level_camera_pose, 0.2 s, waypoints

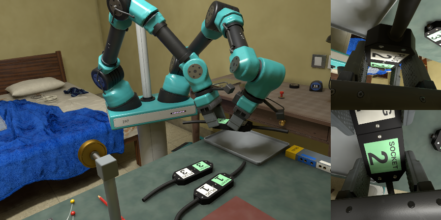R 155 360 856, 34 92 -21, -53 0 -84, 54. L 217 354 816, -38 89 25, -54 0 -84, 55. Camera 1283, -2 34 94, 100 7 0
R539590464534592479447500416054 L554588454462589525446500416055

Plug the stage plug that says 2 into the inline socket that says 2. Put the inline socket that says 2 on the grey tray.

R540590463535591477446500416044 L553589455461588526446501416045
